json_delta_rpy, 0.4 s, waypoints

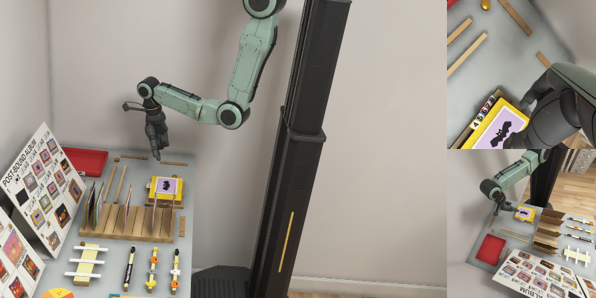R 385 -128 134, -22 61 -77, -13 -80 -59, 36, tips 19 20 152, 19 97 153, 8 52 90, -13 48 79. Base. Camera 326 1595 1071, -10 -88 -46, -99 5 12

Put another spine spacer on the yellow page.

{"arm": {"grip": 0.71, "thumb": {"thumb_x": 1.1, "thumb_y": -32.8, "thumb_z": -4.2}, "index": {"index_x": 0.7, "index_y": 28.7, "index_z": -4.5}, "middle": {"middle_x": 0.0, "middle_y": -0.8, "middle_z": -0.7}, "ring": {"ring_x": 0.0, "ring_y": 0.0, "ring_z": 0.1}}, "base": {"forward": 0.3, "left": 0.0, "turn_left": 0.0}}
